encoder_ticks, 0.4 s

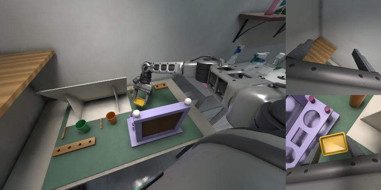R joints 72 43 -91 70 -68 78 -104, 466 -210 118, -27 41 -87, 83 56 1, 66. L joints 151 8 -105 45 -92 88 -134, 534 146 805, 85 27 -45, 30 -95 0, 110. Torso joints 481. Base. Head -29 46. Camera 111 -39 576, 61 -33 -72, -48 -88 0
2868,2534,1016,2842,1277,2938,870,66,3769,2135,853,2559,1000,3052,522,110,481,0,0,2048,1724,2568

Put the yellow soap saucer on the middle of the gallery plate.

2901,2592,984,3011,1233,3046,707,63,3768,2136,853,2561,1000,3051,523,110,482,0,0,2048,1724,2568
